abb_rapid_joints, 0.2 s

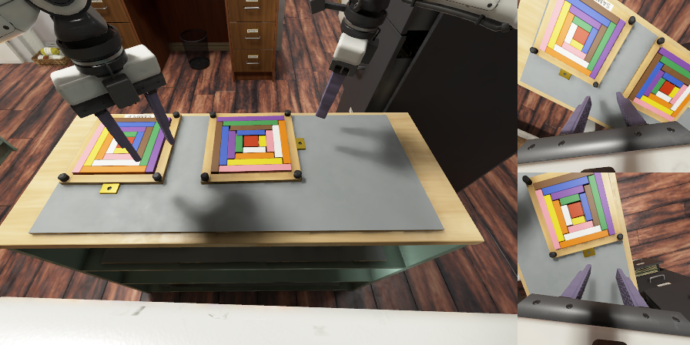R joints 101 23 -102 63 -74 82 -32, 595 -147 116, 5 10 -99, 94 -34 1, 60. L joints 88 49 -75 109 93 -103 -80, 432 222 135, 0 0 -100, 65 -76 0, 60. Torso joints 303. Base. Head 2 55. Camera 142 2 461, 58 2 -82, 3 -100 0
T_ROB_R: MoveAbsJ [101.3,23.2,-102.3,63.3,-74.4,82.2,-31.7], vmax, fine, tool0;
T_ROB_R: g_MoveTo 60.0;
T_ROB_L: MoveAbsJ [87.7,49.4,-74.9,108.8,92.9,-103.0,-80.0], vmax, fine, tool0;
T_ROB_L: g_MoveTo 60.2;
Set_torso [303.0];
Set_base [0.0,0.0,0.0];
Set_head [1.7,54.9];

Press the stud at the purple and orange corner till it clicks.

T_ROB_R: MoveAbsJ [105.1,27.1,-102.7,69.0,-73.9,87.3,-30.0], vmax, fine, tool0;
T_ROB_L: MoveAbsJ [88.9,49.8,-74.0,108.2,94.1,-104.5,-80.7], vmax, fine, tool0;
